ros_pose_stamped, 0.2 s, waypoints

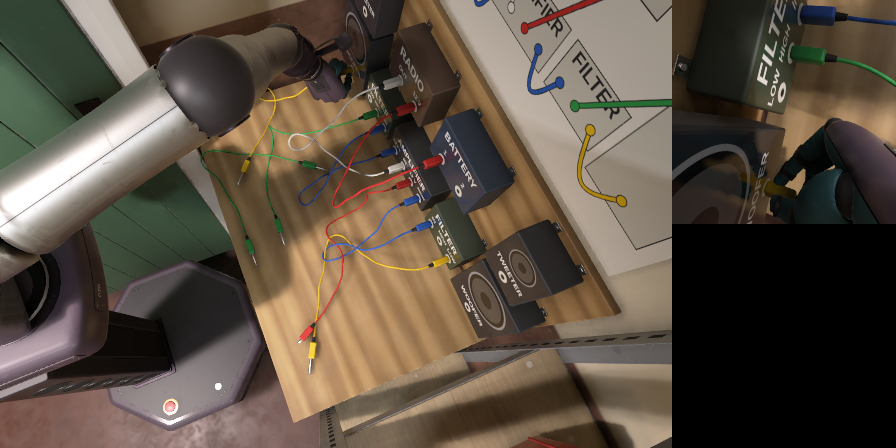R 689 313 96, 63 58 -52, 8 -71 -70, 0, tips 12 36 124, 16 58 126, 6 45 63, -10 43 56, -22 42 51. Base. Camera 404 -233 892, 15 27 -95, 92 -38 4
pose: {position: {x: 0.6889, y: 0.3127, z: 0.0957}, orientation: {x: -0.866, y: 0.093, z: -0.323, w: 0.371}}
gripper: {position: 0.0001}
thumb: {thumb_x: 0.0116, thumb_y: 0.0364, thumb_z: 0.1236}
index: {index_x: 0.0157, index_y: 0.0580, index_z: 0.1264}
middle: {middle_x: 0.0063, middle_y: 0.0451, middle_z: 0.0630}
ring: {ring_x: -0.0098, ring_y: 0.0430, ring_z: 0.0557}
little: {little_x: -0.0218, little_y: 0.0418, little_z: 0.0509}
base: {forward: 0.0000, left: 0.0000, turn_left: 0.000}

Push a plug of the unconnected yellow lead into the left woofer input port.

pose: {position: {x: 0.6898, y: 0.3117, z: 0.0954}, orientation: {x: -0.863, y: 0.093, z: -0.330, w: 0.372}}
gripper: {position: 0.0000}
thumb: {thumb_x: 0.0119, thumb_y: 0.0338, thumb_z: 0.1238}
index: {index_x: 0.0157, index_y: 0.0603, index_z: 0.1264}
middle: {middle_x: 0.0062, middle_y: 0.0452, middle_z: 0.0630}
ring: {ring_x: -0.0102, ring_y: 0.0425, ring_z: 0.0560}
little: {little_x: -0.0221, little_y: 0.0418, little_z: 0.0513}
base: {forward: -0.0002, left: 0.0000, turn_left: 0.000}
